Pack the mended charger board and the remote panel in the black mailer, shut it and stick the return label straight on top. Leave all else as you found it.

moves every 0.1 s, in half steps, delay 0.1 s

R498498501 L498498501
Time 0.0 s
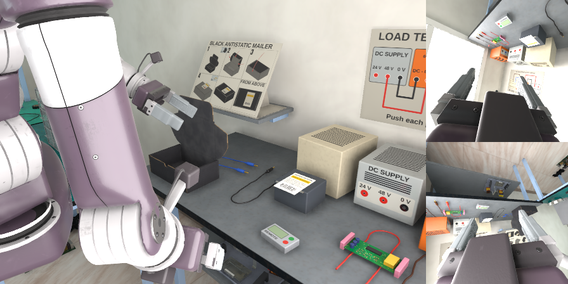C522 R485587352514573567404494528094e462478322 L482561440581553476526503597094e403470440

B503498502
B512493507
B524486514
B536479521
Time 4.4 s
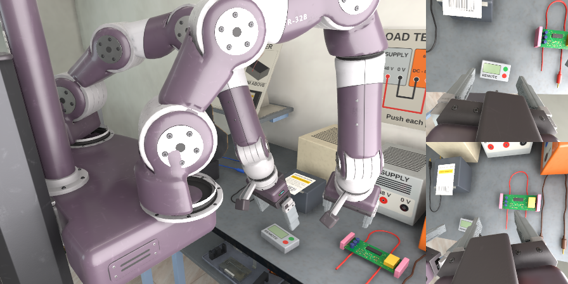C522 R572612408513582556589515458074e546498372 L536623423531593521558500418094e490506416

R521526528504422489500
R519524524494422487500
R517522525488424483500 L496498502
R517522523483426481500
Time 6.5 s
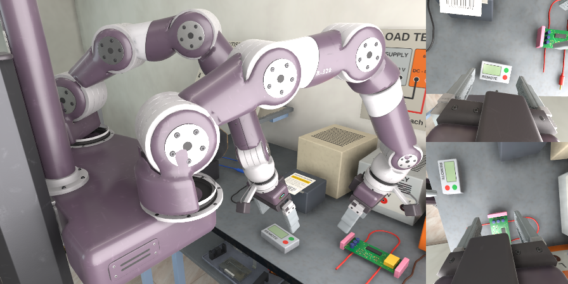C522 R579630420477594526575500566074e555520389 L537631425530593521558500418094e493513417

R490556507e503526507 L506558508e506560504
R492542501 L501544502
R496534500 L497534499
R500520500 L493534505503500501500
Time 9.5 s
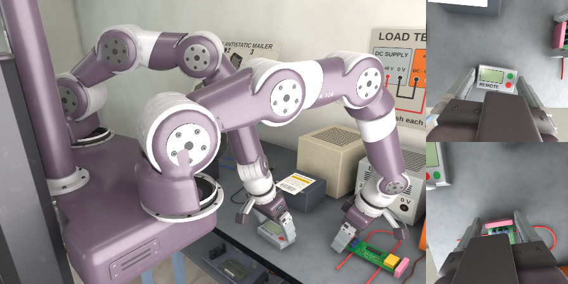C522 R578641420477594526575500566074e557529391 L536637429530593522557501418094e492519420

L498506501
L498516501
L498522501499498498500
L498520501
L496512502
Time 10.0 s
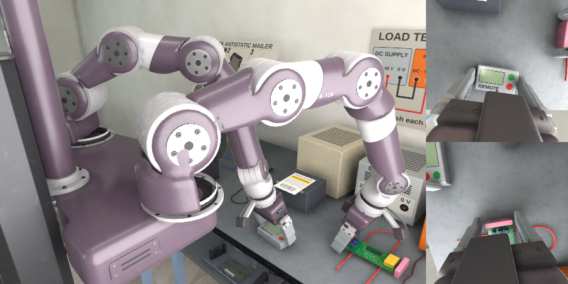C522 R578641420477594526575500566074e557529391 L536641429530593522558500418094e493523420

hold
hold
hold
R498498501500500500478 L497498499500502500486
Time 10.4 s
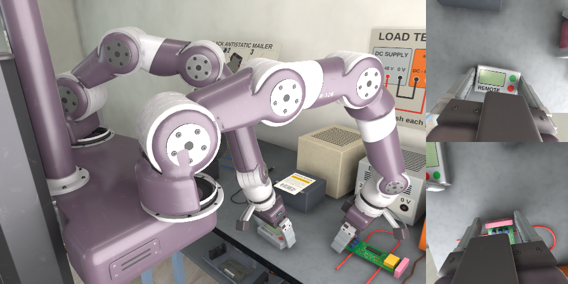C522 R578641420477594526575500566074e557529391 L536642430531593522558500418094e493524420

hold
L498500501500500500500
hold
R497492499 L496494502
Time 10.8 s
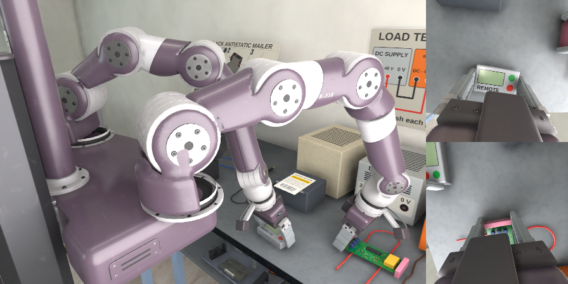C522 R578641420477594526575500566057e557529391 L536642429531593522557500418089e493524420

R496468500500500500494 L495468504
R490444507 L490440513
R462436529497502503500 L466438547503502503500
R431442551494502507500 L440454584505504507500
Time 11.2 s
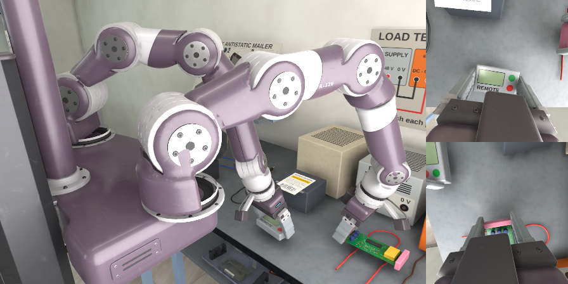C522 R575632422477594525575501566057e555520392 L534633434530593522557501418089e490515423

R414452567494500507500 L428466607506502508500
R409458572496500506500 L426470612503498507500
R408458570497500503500 L425470610502496506500
R408458570498498501500 L425470608502492504500
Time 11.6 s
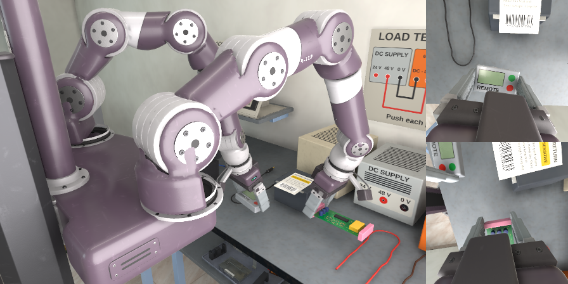C522 R557623436474594522576506565057e544509403 L519626456526594523556504417089e481506439

R406458571 L425470608500490500500
R407458572500498500500 L425470610499488498500
R408458574502496499500e463480527 L425470610498488496500e417486560
R408458574504496498500e467486525 L425470610500486496500e411492547
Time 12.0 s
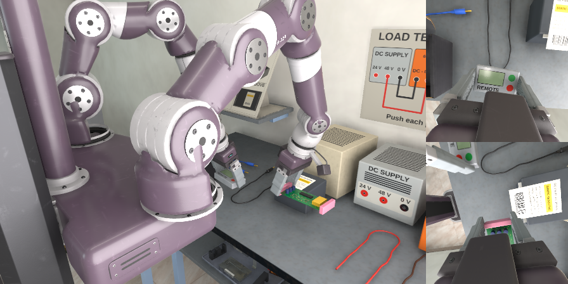C522 R538615451475594521575505566057e530501412 L504620478526594523562502422089e465502453

R407458572505498496500 L423474609502488495500
R408462574507498495500 L419480606502490495500
R411486577506498498500 L413488602
R415512580504500500500 L414494593
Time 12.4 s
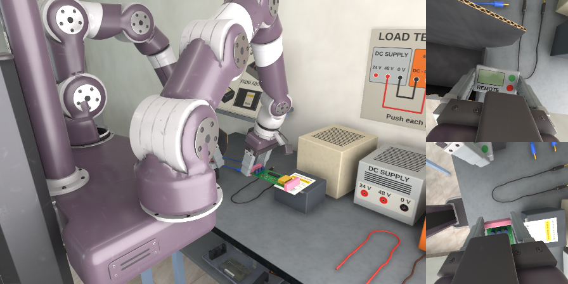C522 R519609466477594524574501568057e515496419 L488616500529593524567499425089e446505458

R420534582 L445498559e470510522
R430542576 L478500520
R459530546
R484510513 L498498496
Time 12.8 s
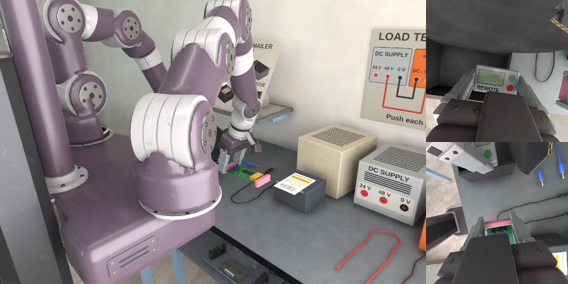C522 R505616481477594524574501567057e507505429 L481617508528593525567500426089e442506460

R497498499
hold
hold
hold
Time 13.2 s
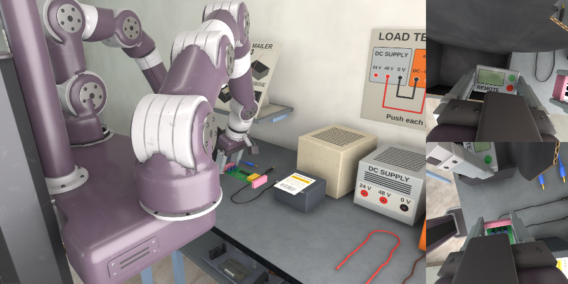C522 R505616481477594525574500567057e506505429 L481616508528593525567500426089e442506460

R501500497 L501498497
R503500497 L502496495
L502496495
hold
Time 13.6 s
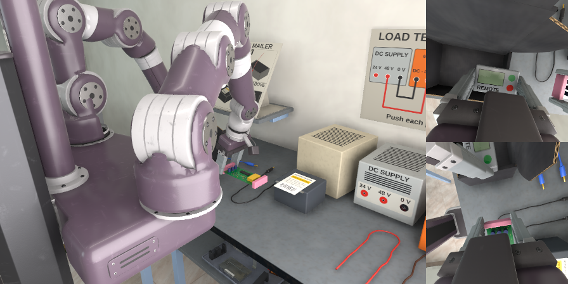C522 R505616481477594525574501567057e507506429 L481616508528593525567500426089e442506460

hold
hold
B499503500
B497510500
B495521500
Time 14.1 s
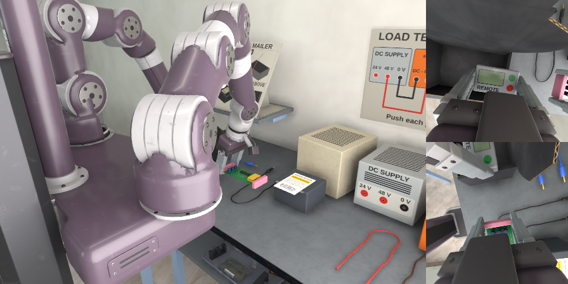C522 R504616482476594525574501567057e505506430 L480616508528593525567500426089e440506461

B492533500
B489543501
B486551501
B485558500
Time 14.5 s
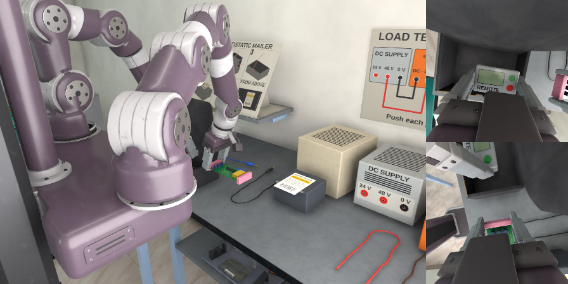C522 R489616492477594525574501567057e490506440 L465616518528593525567500426089e425506471

B484562500
B483564501
B483565501
L499498498 B484563501
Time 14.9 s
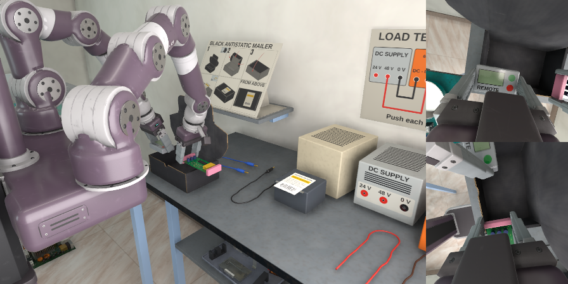C522 R465616507477594525574500567057e467506455 L441616533528593525567500426089e402506486

B485558500
B486552500
B489544500
B492534501
